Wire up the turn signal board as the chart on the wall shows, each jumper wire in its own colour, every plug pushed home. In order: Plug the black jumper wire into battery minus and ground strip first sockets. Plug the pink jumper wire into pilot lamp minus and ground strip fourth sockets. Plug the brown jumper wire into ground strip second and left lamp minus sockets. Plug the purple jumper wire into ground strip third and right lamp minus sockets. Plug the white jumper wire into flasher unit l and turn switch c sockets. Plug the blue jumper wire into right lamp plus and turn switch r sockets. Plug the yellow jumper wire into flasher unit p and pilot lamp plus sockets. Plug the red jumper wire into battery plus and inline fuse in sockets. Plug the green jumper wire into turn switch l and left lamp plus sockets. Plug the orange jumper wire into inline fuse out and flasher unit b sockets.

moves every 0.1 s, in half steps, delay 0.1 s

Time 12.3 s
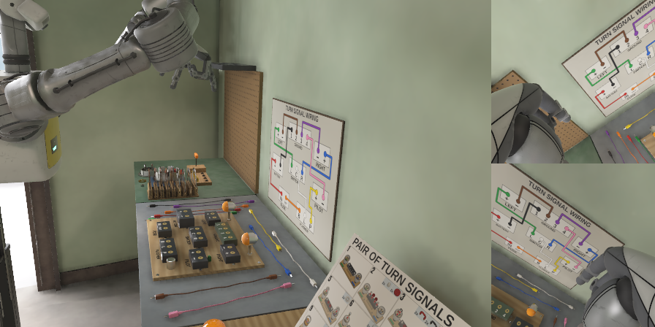C516 R464527549486599502598514515074t509490633i517612634m507547580r489543572e460496460 L433520658500600500404500472073t509510633i517389635m507453581r489457572e344523680

R534630468499586570500e524574492
R536646458494604576500e524586485
R537656448484616579500e521594482
R536660441472626577500e517598483
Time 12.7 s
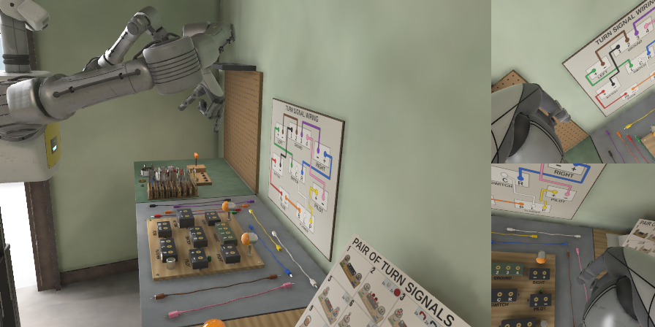C516 R469554544446581525568559456074t509490633i517612634m507547580r489543572e464513457 L433520659500600500404500472073t509510633i517389635m507453581r489457572e344524680

R535660432462628573500e511600477
R530658426452624567500e505602476
R524650421446614562500e502594479
R518636420443602554500e496580481
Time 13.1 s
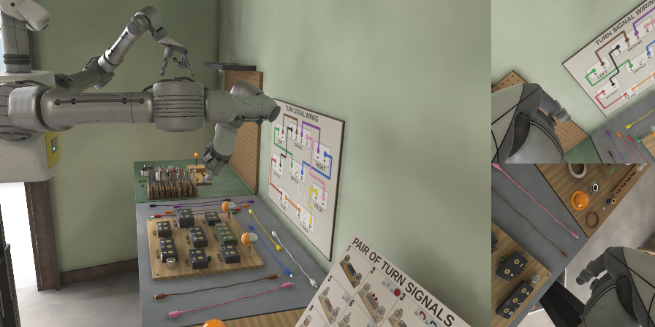C516 R476587531447563556473550418074t509490633i517612634m507547580r489543572e465533451 L433520658500600500404500472073t509510633i517389635m507453581r489457572e344523680

R514616425449584545500e491568482
R508590437457566536500e492558486
R502564452467546526500
R499536471481526514500
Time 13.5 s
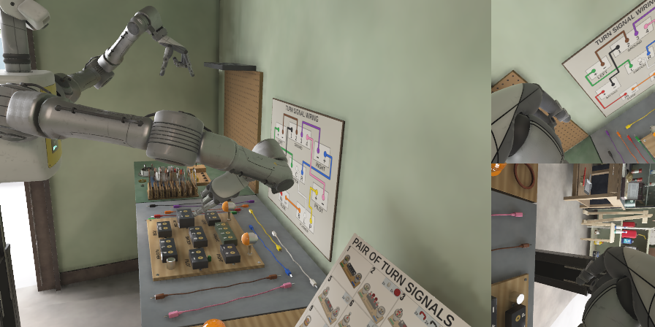C516 R480610517460569561421507440074t509490633i517612634m507547580r489543572e464545447 L433520658500600500404500472073t509510633i517389635m507453581r489457572e344524680

R498512487491510504500
hold
hold
R497498500
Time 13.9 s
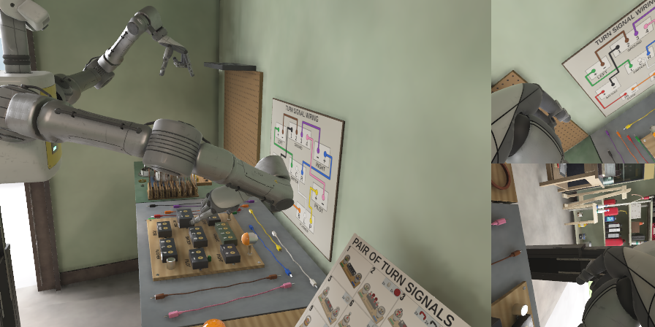C516 R480613515461571559416499446074t509490633i517612634m507547580r489543572e463546446 L433520658500600500404500472073t509510633i517389635m507453581r489457572e344524680

hold
hold
R496496498
hold
hold
